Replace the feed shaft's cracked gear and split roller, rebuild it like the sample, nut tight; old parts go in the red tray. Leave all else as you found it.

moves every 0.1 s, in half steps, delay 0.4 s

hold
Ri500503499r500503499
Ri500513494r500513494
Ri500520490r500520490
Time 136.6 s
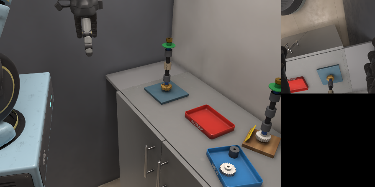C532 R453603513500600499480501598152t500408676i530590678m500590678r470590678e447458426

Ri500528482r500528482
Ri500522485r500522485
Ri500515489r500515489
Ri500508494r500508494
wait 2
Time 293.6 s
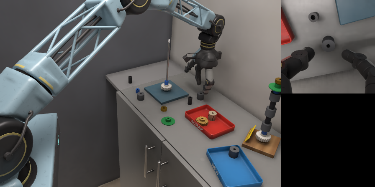C532 R572659527500600500480500598052t500462676i530624657m500537678r470624657e493545455

R497548500t500506499m500495500e501522510
R499528498t500506500m500495500e499514508
Rt500505500m500495500e500504503
Rt500505500m500495500
Rt500505500m500495500
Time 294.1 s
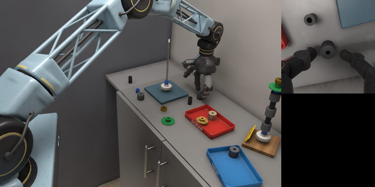C532 R571668527500600500480500598042t500467676i530624657m500532678r470624657e493549456

Rt500505500m500495500
Rt500505500m500495500
Rt500501500m500498500
Rt500503499i500497502m500494498r500497503
Rt500506498i500493506m500489496r500494505
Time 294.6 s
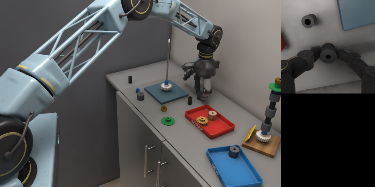C532 R571670527500600500480500598029t500473676i530624657m500526678r470624657e493550457

Ri500492506r500493506
Rt500508498i500492506m500489497r500492506
R500488500i500492506r500492506
R500468500i500492505r500492506
R494440500502502499500i500492505r500492505
R484414500502506499500i500492505r500492505
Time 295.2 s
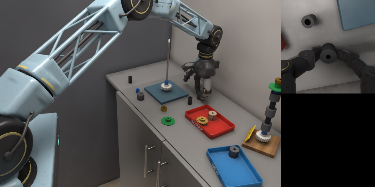C532 R571670527500600500480500598025t500475676i530618662m500523678r470619661e493550457

R472400500500510500500i500492504r500492505e463438490
R460396502498512501500i500493504r500492505e455436491
R452400502498514501500i500493504m500488496r500492505e451434489
R449398504500516500500r500492504e450434485
R447398503501518502500i500495503e450438485
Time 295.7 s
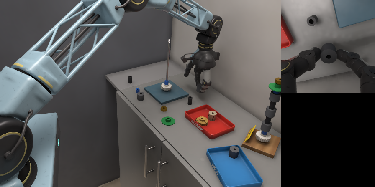C532 R569657527501600501482499598025t500476676i530606670m500524678r470607670e491543455

R447400503500516503500i500495503
R448400500498514501500i500496502r500497501
R449400501498512501500
R446400501498510501500
R446402501
